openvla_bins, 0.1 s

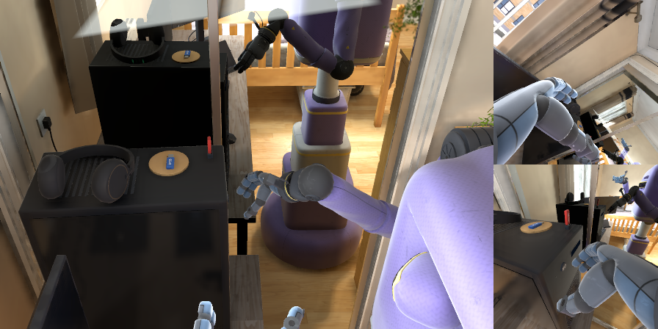R 0 85 1093, -64 66 40, -13 -60 79, 60, tips 17 2 106, 26 78 106, 7 78 106. L 5 173 543, 8 -70 71, 99 -4 -15, 83, tips 17 11 104, 26 -92 107, 7 -92 107. Camera 2008, 1 -80 -61

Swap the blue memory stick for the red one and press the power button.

128 129 129 128 128 128 184 128 128 128 128 128 128 128 128 128 128 128 128 128 128 128 255 128 128 128 128 128 128 128 128 128
